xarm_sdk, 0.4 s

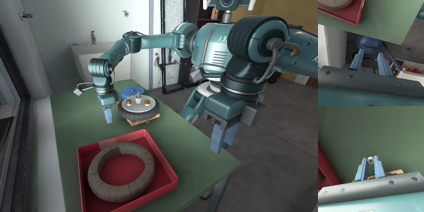R 593 -104 36, 0 -1 -100, -19 -98 1, 16. L 508 319 173, -1 1 -100, -99 10 1, 36. Base. Camera 781 415 412, -57 -64 -52, -76 65 3
right.set_servo_cartesian([592.5, -103.9, 35.9, 179.4, 0.0, -11.0])
right.set_gripper_position(127)
left.set_servo_cartesian([507.5, 318.8, 172.6, 179.5, 0.3, -95.8])
left.set_gripper_position(282)
base.move(0.0, 0.0, 0.0)

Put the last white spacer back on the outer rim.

right.set_servo_cartesian([543.8, -113.3, 111.4, 179.8, 0.1, 11.7])
right.set_gripper_position(100)
base.move(0.1, 0.1, 0.0)
